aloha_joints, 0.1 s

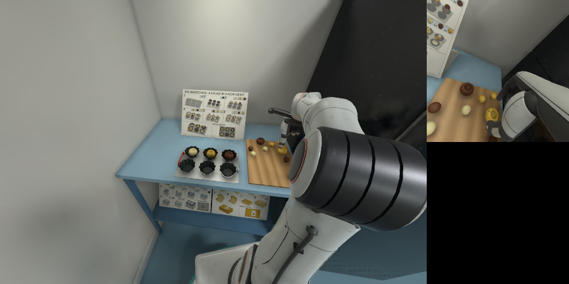R joints 36 3 103 -13 44 -8, 553 -329 964, -1 2 -100, 79 -62 -2, 40, tips 22 24 176, 21 108 178, 9 62 105, -14 57 94, -30 55 84. Torso joints 363. Base. Head -10 39. Camera 25 140 1441, 76 -13 -63, -17 -98 0
[0.621, 0.054, 1.800, -0.223, 0.769, -0.138, 0.29, 0.022, 0.024, 0.176, 0.021, 0.108, 0.178, 0.009, 0.062, 0.105, -0.014, 0.057, 0.094, -0.030, 0.055, 0.084, 0.363, 0.000, 0.000, 0.000, -0.175, 0.681]

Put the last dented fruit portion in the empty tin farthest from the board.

[0.641, 0.078, 1.781, -0.256, 0.753, -0.080, 0.29, 0.022, 0.024, 0.176, 0.021, 0.109, 0.178, 0.009, 0.062, 0.105, -0.014, 0.057, 0.094, -0.029, 0.055, 0.084, 0.363, 0.000, 0.000, 0.000, -0.175, 0.681]
